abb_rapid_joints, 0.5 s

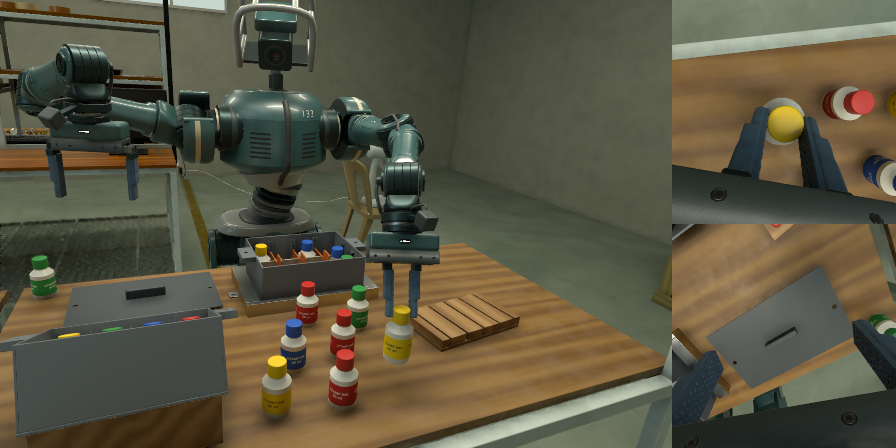R joints 144 74 -128 104 -74 102 -137, 388 -412 275, 0 -1 -100, -29 -96 1, 110. L joints 96 -2 -117 32 -70 56 13, 710 30 146, 42 -15 -90, -34 -94 0, 27. Torso joints 409. Base. Camera 1243 -318 492, -87 37 -32, 37 93 6
T_ROB_R: MoveAbsJ [144.4,74.2,-127.9,103.7,-74.1,101.9,-136.9], vmax, fine, tool0;
T_ROB_R: g_MoveTo 110.0;
T_ROB_L: MoveAbsJ [96.2,-2.3,-116.5,32.1,-69.8,55.9,13.0], vmax, fine, tool0;
T_ROB_L: g_MoveTo 26.7;
Set_torso [408.5];
Set_base [0.0,0.0,0.0];

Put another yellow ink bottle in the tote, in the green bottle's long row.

T_ROB_R: MoveAbsJ [144.4,74.3,-127.9,103.7,-74.2,101.9,-136.9], vmax, fine, tool0;
T_ROB_L: MoveAbsJ [112.1,6.4,-120.9,61.2,-70.1,54.8,30.4], vmax, fine, tool0;
T_ROB_L: g_MoveTo 20.8;
Set_base [-0.2,-0.1,0.0];
